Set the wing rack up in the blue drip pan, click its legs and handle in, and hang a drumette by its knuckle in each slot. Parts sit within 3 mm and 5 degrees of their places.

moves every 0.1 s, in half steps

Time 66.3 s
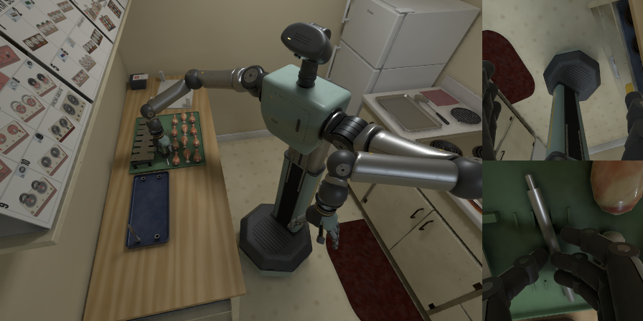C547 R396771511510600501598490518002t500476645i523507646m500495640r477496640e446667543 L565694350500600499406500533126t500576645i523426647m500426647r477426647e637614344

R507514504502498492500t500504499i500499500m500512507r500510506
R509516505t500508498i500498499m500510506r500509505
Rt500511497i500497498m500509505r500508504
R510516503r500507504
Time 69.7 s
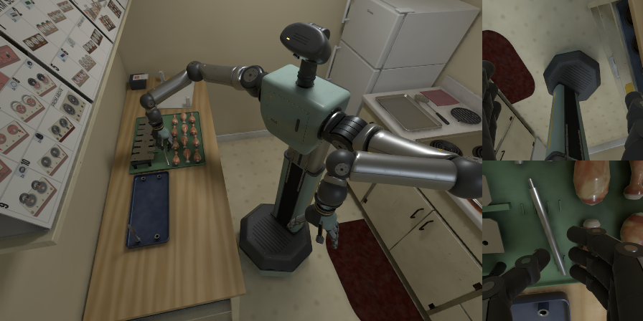C547 R398757512507600501598493519019t500478645i523515646m500515647r477515647e449660551 L565693350500600499406501533126t500576645i523426647m500426647r477426647e637614344

R498512499498492503500
R492526498499484506500
R490538497499478506500
R489544496499478506500
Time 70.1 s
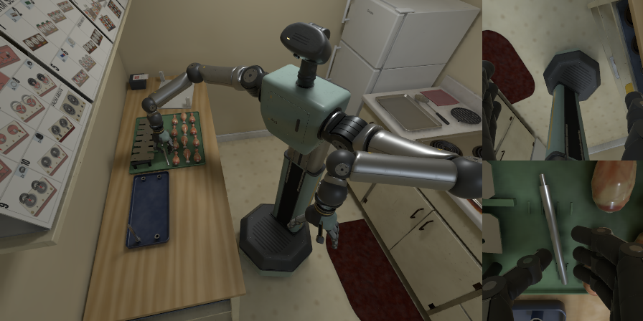C547 R395764511503600501595497531021t500480645i523518647m500518647r477518647e449662550 L565694350500600499406501533126t500576645i523426647m500426647r477426647e637614344

R490542497499482506500
R497534498498490503500
R500522500498496503500
R503516499
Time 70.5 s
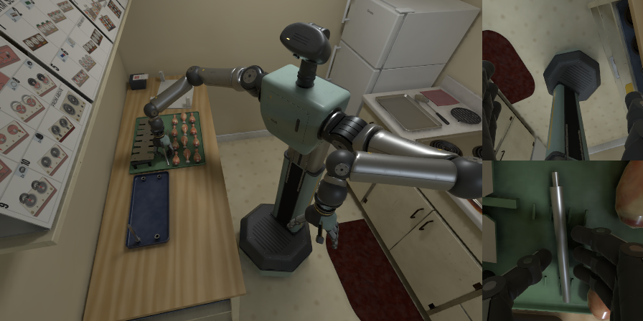C547 R394771511500600500592500538021t500480645i523518647m500518647r477518647e448665548 L565694350500600499406501533126t500576645i523426647m500426647r477426647e637614344

R504510500
R502504501
hold
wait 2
Rt500503500i500497500m500496500r500496500
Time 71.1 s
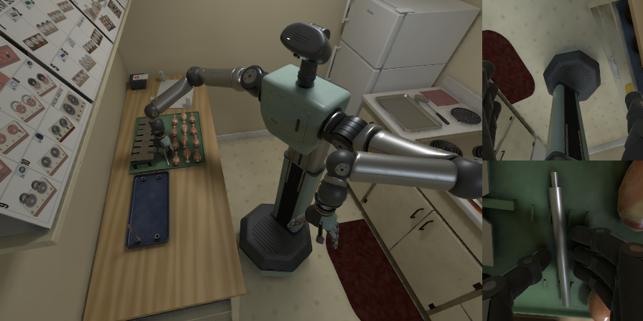C547 R394772511500600500592500538021t500480645i523517646m500519647r477518647e448665548 L565694350500600499406501533126t500576645i523426647m500426647r477426647e637614344

Rt500504500i500496500m500494500r500495500
Rt500504500i500495500r500495500
R503500499500500500500t500504500i500495500m500493499r500495500
Rt500504500i500495500m500494499r500495500
